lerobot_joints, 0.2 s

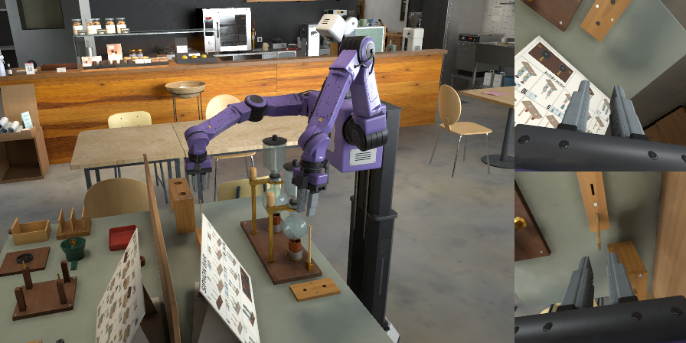R joints 96 -6 66 38 74 104 -82, 625 -27 246, 0 -15 -99, 100 1 0, 22. L joints 170 1 -32 129 19 -39 -2, 373 428 321, 13 7 -99, -46 89 0, 28. Torso joints 821. Base. Camera 840 1566 917, -25 -90 -36, -96 28 -2
{"right_j1.pos": 96.5, "right_j2.pos": -5.8, "right_j3.pos": 66.1, "right_j4.pos": 38.0, "right_j5.pos": 74.3, "right_j6.pos": 104.1, "right_j7.pos": -81.7, "right_grip.pos": 23, "left_j1.pos": 169.6, "left_j2.pos": 1.2, "left_j3.pos": -32.3, "left_j4.pos": 128.7, "left_j5.pos": 19.3, "left_j6.pos": -39.0, "left_j7.pos": -1.8, "left_grip.pos": 30, "t1.pos": 820.5, "forward.pos": 0.0, "left.pos": 0.0, "turn_left.pos": 0.0}

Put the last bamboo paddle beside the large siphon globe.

{"right_j1.pos": 96.5, "right_j2.pos": -5.9, "right_j3.pos": 66.1, "right_j4.pos": 37.9, "right_j5.pos": 74.3, "right_j6.pos": 104.2, "right_j7.pos": -81.8, "right_grip.pos": 23, "left_j1.pos": 169.8, "left_j2.pos": -0.4, "left_j3.pos": -33.7, "left_j4.pos": 128.2, "left_j5.pos": 24.2, "left_j6.pos": -41.6, "left_j7.pos": -12.3, "left_grip.pos": 30, "t1.pos": 820.2, "forward.pos": 0.0, "left.pos": 0.0, "turn_left.pos": 0.0}
